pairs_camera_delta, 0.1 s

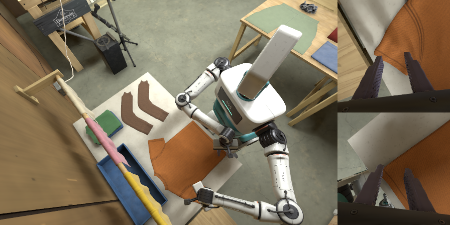R 339 258 1074, 18 56 81, -98 4 19, 41. L 172 472 978, 4 43 90, -43 -81 40, 42. Base. Camera 1152, -4 -42 -91

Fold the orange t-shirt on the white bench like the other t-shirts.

R: position x=-1 y=-2 z=+0 rotation rx=+1.9 ry=+4.4 rz=+6.7 grip=-1 | L: position x=+0 y=-3 z=+0 rotation rx=-0.3 ry=-3.4 rz=-7.3 | base forward=+0 left=+0 turn_left=+0.0
